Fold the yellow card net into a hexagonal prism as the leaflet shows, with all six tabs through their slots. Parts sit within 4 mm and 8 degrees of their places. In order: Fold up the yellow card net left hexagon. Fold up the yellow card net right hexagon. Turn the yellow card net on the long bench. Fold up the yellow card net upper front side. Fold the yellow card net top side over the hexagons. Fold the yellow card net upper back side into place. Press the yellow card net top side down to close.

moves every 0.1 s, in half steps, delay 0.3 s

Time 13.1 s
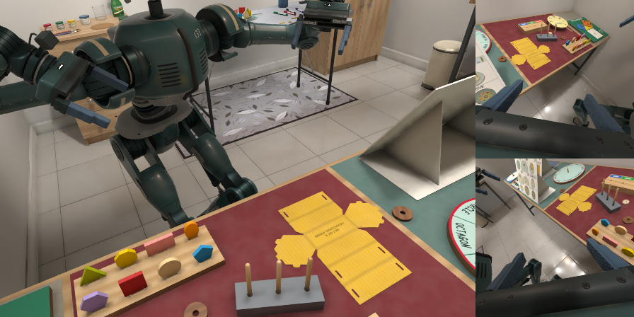C536 R435569399580559504493515401110e332577424 L546569460465560428409495541110e557586554

hold
B503498494
B511492479
B519485462
B524480453
B523481455
B516487468
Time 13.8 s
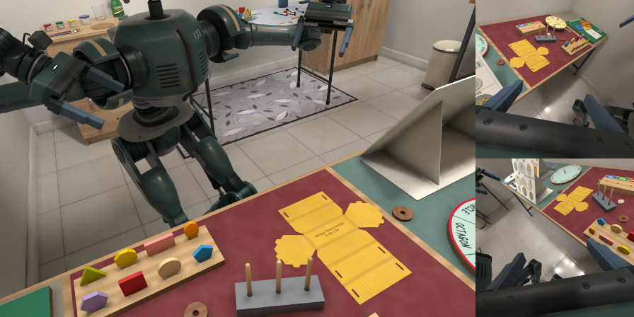C536 R431569397580559500489515402110e331577424 L545569453462560429410495544110e559586549

B506495486
hold
hold
hold
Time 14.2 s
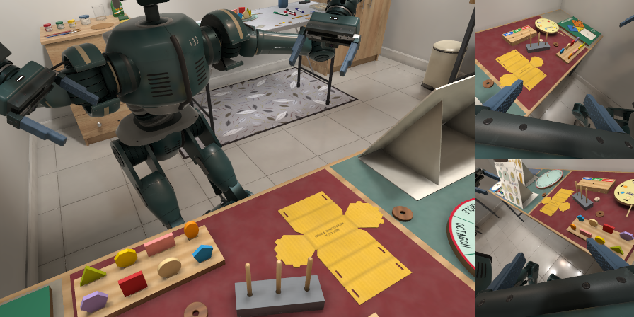C536 R420569386580559492478515404110e323577426 L539569429454560435416495554110e565586522

hold
hold
R539516490497492503460 L505518485506506493460
R576530480496486506460 L513536472510512488460
R595540473497482510460 L518546463513516484460
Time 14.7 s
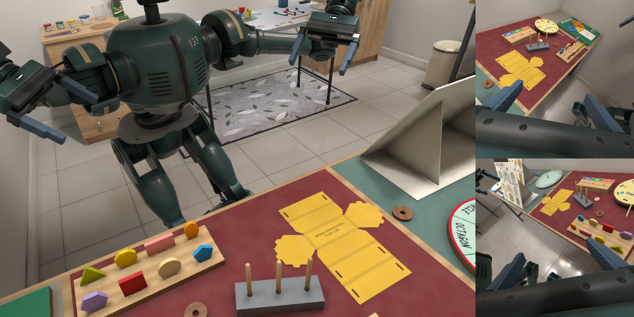C536 R420569387580559491479515403110e323577426 L539569430454560434416495554110e565586522

R593536474495482508460 L517546466513516482460
R593536474494482507460 L515544467513514482460
R593536474495484508460 L517544466513514484460
R595536473495484508460 L517544466513514484460
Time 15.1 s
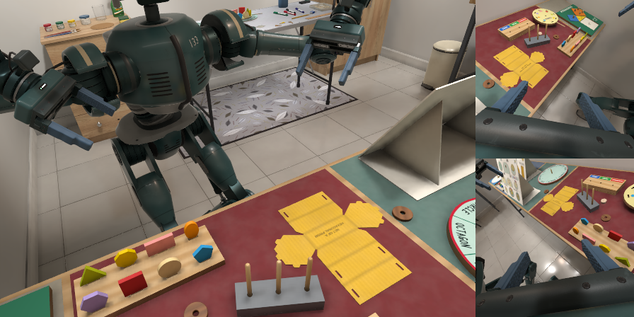C536 R433574383578563497486512402088e328572412 L541575425454567441420497560088e565586515

R595536473495482508460 L517544466513514482460
R595538473494482507460 L517542466513514482460
R594538471494484507460e596508432 L519542465513514482460
R592536472495484508465e598506442 L517544466513514484465
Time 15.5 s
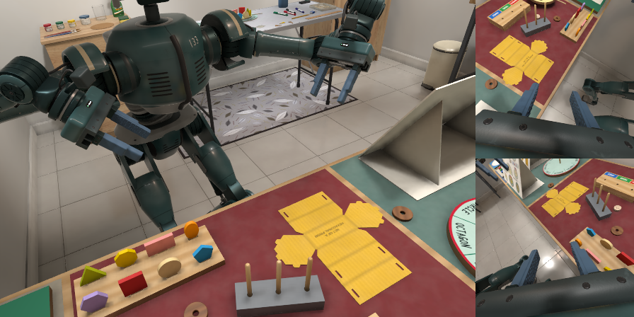C536 R453582378574567505498509400052e343572390 L545584418457577453427501568052e565586504

R590536473493482509500e599504450 L518544468513514484500
R593538474492482507500 L518544468513514482500
R595538473494484507500 L518544468513514482500
R593538474495484508500 L516542468513514482500
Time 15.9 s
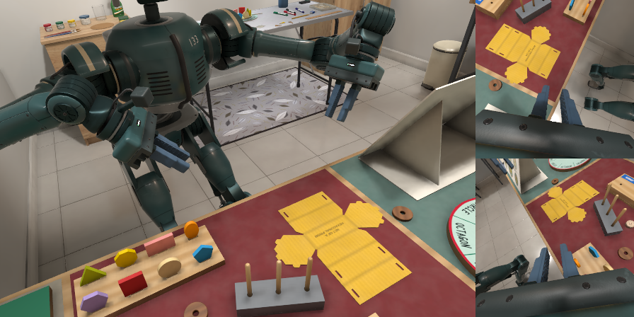C536 R470589373569571511510506401021e364574375 L548592412462585464434502575021e563584494

R592540472495484508500 L516544468513514482500
R593540474494484507500 L517544470513514482500
R593542474494484507500 L517546472513512482500
R591544474494484507500 L516548475512510481500
